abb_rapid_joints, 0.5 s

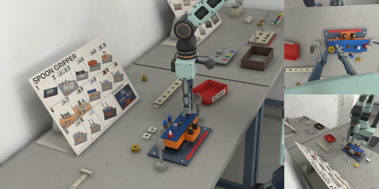R joints 6 12 5 123 -2 46 -2, 407 -8 112, 0 0 -100, -4 100 0, 32. Torso joints 293. Base. Camera 122 1139 814, 32 -82 -48, -94 -32 -8
MoveAbsJ [6.3,11.6,5.5,123.2,-1.6,45.6,-2.3], vmax, fine, tool0;
g_MoveTo 32.0;
Set_torso [293.3];
Set_base [0.0,0.0,0.0];

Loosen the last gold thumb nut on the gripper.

MoveAbsJ [-1.1,11.5,-2.8,123.2,1.0,45.5,55.0], vmax, fine, tool0;
Set_base [-0.1,0.1,0.0];
